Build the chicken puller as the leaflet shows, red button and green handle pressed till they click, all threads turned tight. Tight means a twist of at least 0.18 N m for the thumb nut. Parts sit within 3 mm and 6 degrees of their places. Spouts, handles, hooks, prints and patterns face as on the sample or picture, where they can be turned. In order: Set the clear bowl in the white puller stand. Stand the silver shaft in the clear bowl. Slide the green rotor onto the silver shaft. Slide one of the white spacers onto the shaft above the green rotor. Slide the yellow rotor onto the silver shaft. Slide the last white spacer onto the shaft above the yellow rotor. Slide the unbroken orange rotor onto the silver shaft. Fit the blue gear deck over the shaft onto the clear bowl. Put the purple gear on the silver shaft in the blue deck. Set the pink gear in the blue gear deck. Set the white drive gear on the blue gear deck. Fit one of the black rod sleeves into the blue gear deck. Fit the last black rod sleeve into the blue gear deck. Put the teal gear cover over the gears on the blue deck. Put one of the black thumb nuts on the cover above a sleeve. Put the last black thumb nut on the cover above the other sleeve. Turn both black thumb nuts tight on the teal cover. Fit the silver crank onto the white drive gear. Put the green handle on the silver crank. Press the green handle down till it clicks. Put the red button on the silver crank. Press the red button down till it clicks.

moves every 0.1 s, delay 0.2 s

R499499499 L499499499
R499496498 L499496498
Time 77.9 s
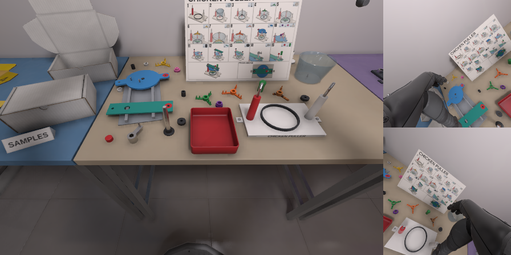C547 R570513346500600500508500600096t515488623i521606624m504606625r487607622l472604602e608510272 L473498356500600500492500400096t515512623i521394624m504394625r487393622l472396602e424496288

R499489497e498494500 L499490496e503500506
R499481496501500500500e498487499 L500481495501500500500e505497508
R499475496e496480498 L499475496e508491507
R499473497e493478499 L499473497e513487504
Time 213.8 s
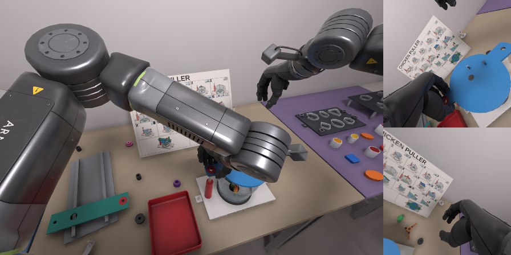C540 R556563355499600505490495599024t515527625i524567625m506566626r490540566l479539559e617519273 L518593315484599499515501401029t515474624i520430626m504431625r488435621l472434610e457522312

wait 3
L499499500502499499500
L500499500503497498500
L500500499503497498500
L500500499503497498500
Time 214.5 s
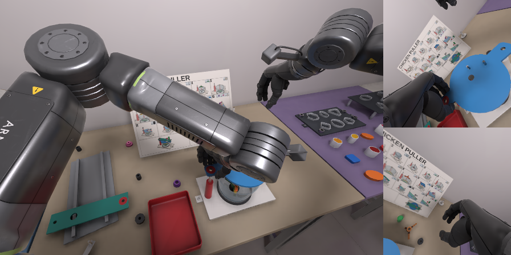C540 R557563355499600505490495599024t515527625i524567625m506566626r490540566l479539559e617519273 L518593315484599500515502401029t515474624i520430626m504431625r488435621l472434610e457522312

L499502499
L499503500
L499503499
L499502499
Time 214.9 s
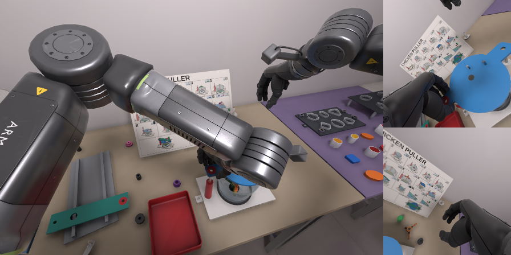C540 R557563355499600505490495599024t515527625i524567625m506566626r490540566l479539559e617519273 L518594316486599503519505402029t515474624i520430626m504431625r488435621l472434610e458522312

L499502499
L499503499t501464484i501525491m499513495r500504499
L499503499
L499503499e500509503
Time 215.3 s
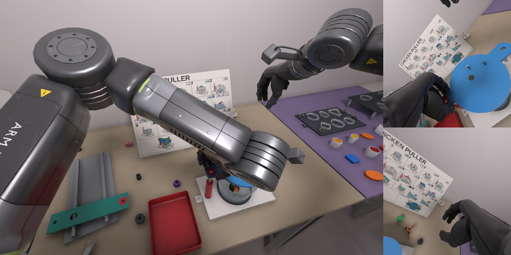C540 R557563355499600505490495599024t515527625i524567625m506566626r490540566l479539559e617519273 L518595316486599503519505402029t515474624i520430626m504431625r488435621l472434610e459523312

L499503499i499523493m501512496
L499503499
hold
Lt504464485i498521493
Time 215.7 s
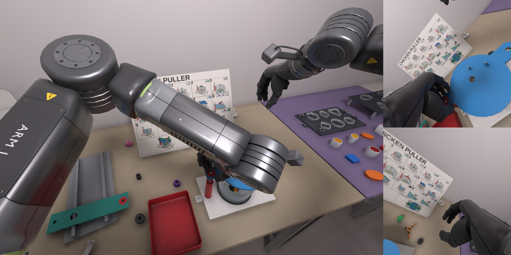C540 R557563355499600505490495599024t515527625i524567625m506566626r490540566l479539559e617519273 L518597316486599503519505402029t513475624i523431626m503431625r487434622l472434610e459526313

hold
Lt505466487i498520493m500511496
Lt505467487
Lt506467487i498519493
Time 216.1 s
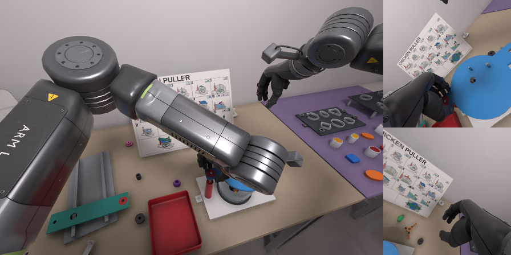C540 R557563355499600505490495599024t515527625i524567625m506566626r490540566l479539559e617519273 L519597316486599503519505402028t512474624i523431626m504431625r487434622l472434610e459526313

hold
hold
L499500499500499499500e500506502
L499502500t506465486i499521493e499512504
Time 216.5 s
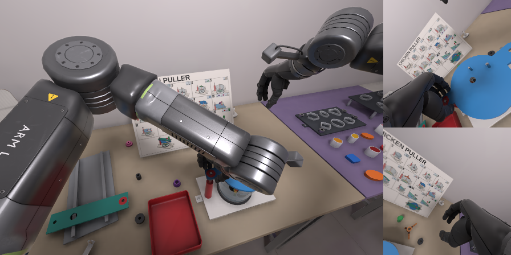C540 R557563355499600505490495599024t515527625i524567625m506566626r490540566l479539559e617519273 L519597316486599503519505402029t513475624i522431625m503431625r487434622l472434610e459526313

L499503500500498500500e500512504
L499503500500498500500t505463485i499523492m501512496e501511503
L499502499r501504499e501504501
L499501499501502499500e500497499
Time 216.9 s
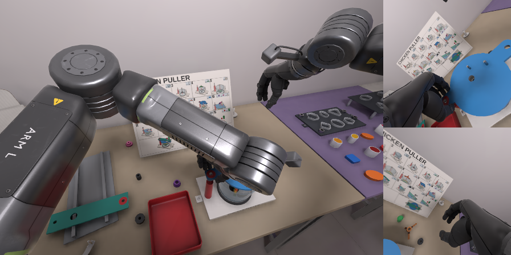C540 R557563355499600505490495599024t515527625i524567625m506566626r490540566l479539559e617519273 L519599316486599502521505402029t514474624i522431625m503431625r487438621l472434610e459531315

L499501498501505500500e498494499
L498501498500506500500
L498501498500505500500
L499502498
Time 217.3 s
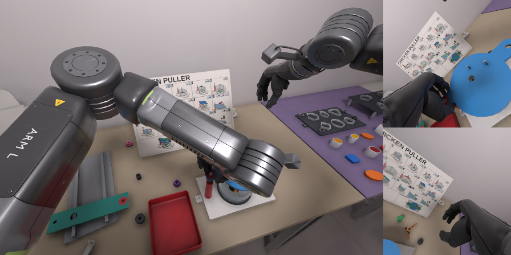C540 R557563355499600505490495599024t515527625i524567625m506566626r490540566l479539559e617519273 L519599316486599503519506402029t514474624i522431625m504431625r488440620l472434610e459530315

L499502498500500500500
L500500499500498499500t506463485
L499499500500496499500
L499499500500496500500e502508502
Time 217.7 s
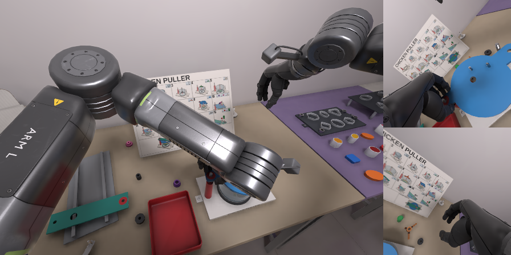C540 R557563355499600505490495599024t515527625i524567625m506566626r490540566l479539559e617519273 L518600315486599504515506401029t514474624i523431625m504431625r488440620l472434610e458530314

L499500500500497500500
hold
Lt507464485i498522492
hold
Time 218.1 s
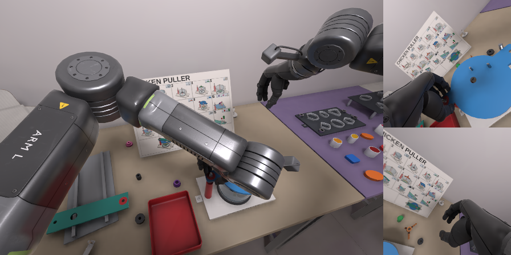C540 R557563355499600505490495599024t515527625i524567625m506566626r490540566l479539559e617519273 L519601316486599503519505402029t514474624i523431625m504430625r488440620l472434610e459532315

hold
L499498499t508463484
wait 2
L499504499
L499510499
L499512499e503512502
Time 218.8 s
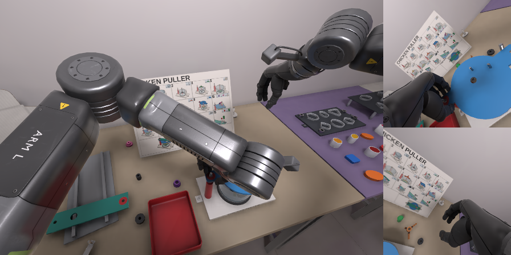C540 R557563355499600505490495599024t515527625i524567625m506566626r490540566l479539559e617519273 L519601316486599503519505402029t514474624i523431625m504430625r488440620l472434610e459532315

L499511499e501515503
L499509500t509464485i498523492r500499500e500516503
L500506500e498513503
Le501509501
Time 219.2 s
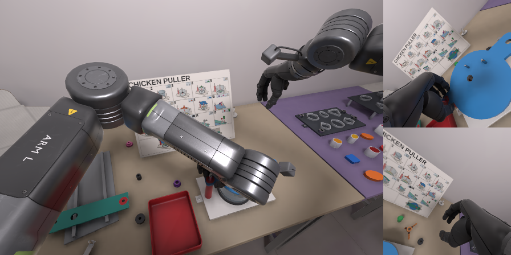C540 R557563355499600505490495599024t515527625i524567625m506566626r490540566l479539559e617519273 L518606316486599503520506402028t514474624i523431625m504431625r488440620l472434610e460538317

Lr500502500
L500503500
hold
Lt510464485r499497501
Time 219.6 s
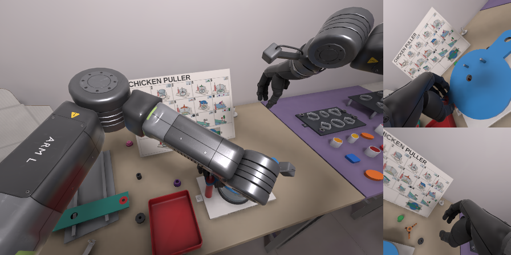C540 R557562355499600505490495599024t515527625i524567625m506566626r490540566l479539559e617519274 L519606316486599503520506402028t514474624i523431625m504431625r488440620l472434610e459539317

hold
hold
hold
Li497523492r500501500
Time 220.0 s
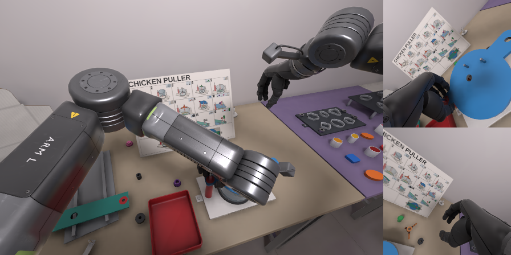C540 R557562355499600505490495599024t515527625i524567625m506566626r490540566l479539559e617519274 L519606316486599503520506402028t514474624i523431625m504431625r487439621l472434610e459539317

hold
hold
Lt510463484i499524491r500499500
hold
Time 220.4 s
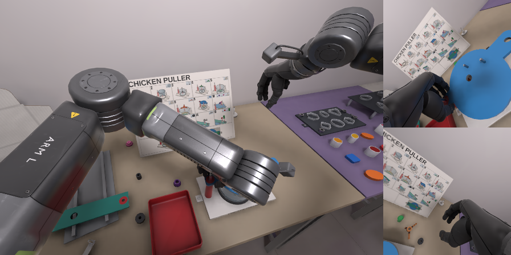C540 R557562355499600505490495599024t515527625i524567625m506566626r490540566l479539559e617519274 L519606316486599503519506402028t514474624i521431625m503431625r487439621l472434610e459539317

Lt511462484
Lr500501500
hold
hold
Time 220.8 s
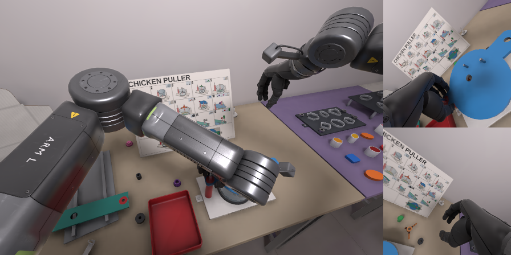C540 R557562355499600505490495599024t515527625i524567625m506566626r490540566l479539559e617519274 L519606316486599503519506402028t514474624i521431625m503431625r487438621l472434610e459539317

Lr500499500
hold
hold
Lt511462483r500501500
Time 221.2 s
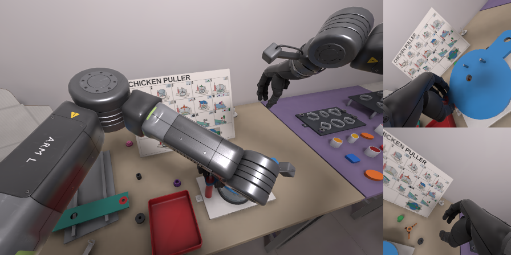C540 R557562355499600505490495599024t515527625i524567625m506566626r490540566l479539559e617519274 L519606316486599503519506402028t514474624i521431625m503431625r487439621l472434610e459539317

hold
hold
Lr500499500
L500502499
L500499499
